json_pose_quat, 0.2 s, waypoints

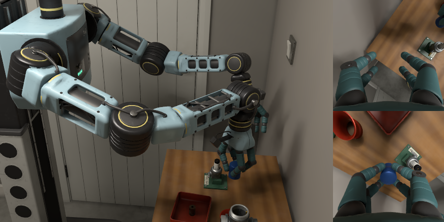R 575 -166 95, 1 -1 -100, -59 81 -1, 11, tips 19 -14 130, 19 13 130, -19 12 130, -19 -12 130. L 643 16 105, 23 -39 -89, -85 -53 1, 51, tips 19 33 131, 19 -33 131, -19 -33 131, -19 33 131. Base. Camera 441 -991 720, -6 88 -48, 100 7 0
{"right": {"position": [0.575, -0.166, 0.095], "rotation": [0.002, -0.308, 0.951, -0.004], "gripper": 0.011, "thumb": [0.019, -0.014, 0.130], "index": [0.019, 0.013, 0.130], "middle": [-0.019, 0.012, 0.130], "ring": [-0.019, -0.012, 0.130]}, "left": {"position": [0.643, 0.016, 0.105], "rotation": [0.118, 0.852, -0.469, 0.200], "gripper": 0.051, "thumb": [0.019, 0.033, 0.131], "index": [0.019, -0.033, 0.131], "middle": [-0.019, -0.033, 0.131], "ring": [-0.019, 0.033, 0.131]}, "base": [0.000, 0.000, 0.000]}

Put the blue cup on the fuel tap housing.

{"right": {"position": [0.552, -0.139, 0.116], "rotation": [-0.002, -0.402, 0.916, -0.002], "gripper": 0.000, "thumb": [0.019, -0.007, 0.128], "index": [0.019, 0.002, 0.126], "middle": [-0.019, 0.004, 0.126], "ring": [-0.019, -0.003, 0.127]}, "left": {"position": [0.651, 0.023, 0.103], "rotation": [0.115, 0.853, -0.467, 0.203], "gripper": 0.050, "thumb": [0.019, 0.034, 0.131]}}
